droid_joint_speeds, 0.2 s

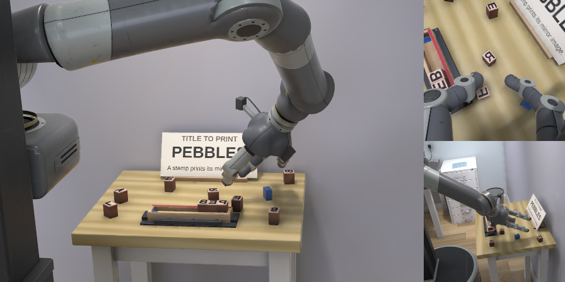R joints 89 75 56 91 -39 59 -25, 524 -311 78, 34 55 -76, 87 -50 3, 32, tips 0 -29 176, 30 126 155, 0 26 178, -30 126 155. Torso joints 808. Camera -920 -499 587, 95 16 -29, 16 -99 -3

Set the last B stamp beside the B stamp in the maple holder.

[-0.10, 0.01, -0.06, -0.09, 0.43, -0.92, 1.04, 0.79, 0.000, 0.000, 0.000, 0.000, 0.000, 0.000, 0.000, 0.000, 0.000, 0.000, 0.000, 0.000, 0.000]
